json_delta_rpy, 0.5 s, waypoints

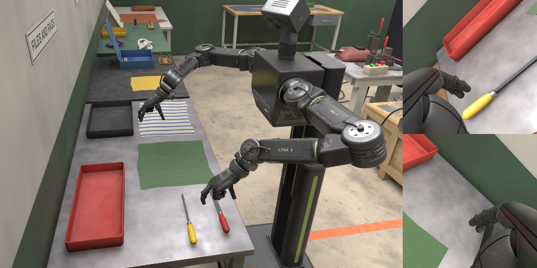R 546 -214 141, 0 0 -100, 100 -1 0, 81, tips 13 -11 103, 20 89 104, 5 90 105, -8 34 56, -18 33 50. L 368 338 121, 0 0 -100, -100 -1 0, 81, tips 13 11 103, 20 -89 104, 6 -89 105, -8 -33 55, -18 -33 50. Base. Camera 596 1143 822, -17 -85 -49, -98 19 3

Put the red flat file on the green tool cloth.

{"right": {"position": {"x": 0.1, "y": 0.1, "z": -29.7}, "grip": 0.77, "thumb": {"thumb_x": 0.1, "thumb_y": 12.0, "thumb_z": 1.3}, "index": {"index_x": -0.1, "index_y": -16.3, "index_z": 1.6}, "middle": {"middle_x": 0.0, "middle_y": -13.0, "middle_z": 0.0}, "ring": {"ring_x": -0.6, "ring_y": -0.2, "ring_z": 0.2}, "little": {"little_x": 0.1, "little_y": -0.3, "little_z": 0.5}}, "left": {"position": {"x": -15.9, "y": 0.4, "z": -50.5}, "grip": 0.77, "thumb": {"thumb_x": 0.1, "thumb_y": -12.0, "thumb_z": 1.3}, "index": {"index_x": -0.1, "index_y": 16.3, "index_z": 1.6}, "middle": {"middle_x": 0.0, "middle_y": 13.0, "middle_z": 0.0}, "ring": {"ring_x": 0.0, "ring_y": 0.2, "ring_z": 0.9}, "little": {"little_x": 0.2, "little_y": 0.0, "little_z": -0.1}}, "base": {"forward": 0.1, "left": 0.2, "turn_left": 0.0}}
